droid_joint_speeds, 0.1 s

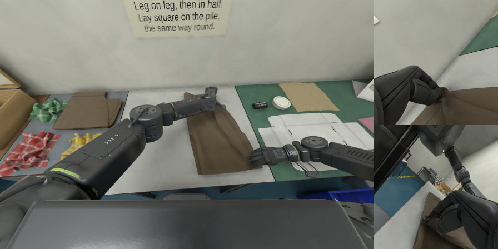R joints 32 91 -75 111 156 -57 -123, 273 -282 814, -3 47 -88, -5 88 47, 0, tips 13 32 103, 17 44 106, 2 45 106, -12 47 104, -25 47 93. L joints 67 -11 -95 42 7 -38 83, 670 -157 810, 42 -13 -90, -86 26 -44, 0, tips 17 -42 101, 14 -52 107, 4 -39 102, -12 -46 104, -26 -47 94. Torso joints 677. Base. Head 0 56. Camera 124 -3 1335, 56 0 -83, 0 -100 0

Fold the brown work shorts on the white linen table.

[0.00, 0.00, 0.00, 0.00, 0.00, 0.00, 0.00, 0.42, 0.006, -0.045, -0.006, -0.008, 0.031, -0.005, 0.000, 0.000, 0.000, 0.003, 0.021, 0.002, 0.012, 0.039, -0.009, 0.00, 0.00, 0.00, 0.00, 0.00, 0.00, 0.00, 0.37, -0.009, 0.050, -0.010, -0.002, -0.051, -0.012, -0.015, 0.006, -0.009, 0.019, 0.001, -0.007, -0.001, -0.011, -0.003, 0.000, 0.000, 0.000, 0.00, 0.00, 0.00]
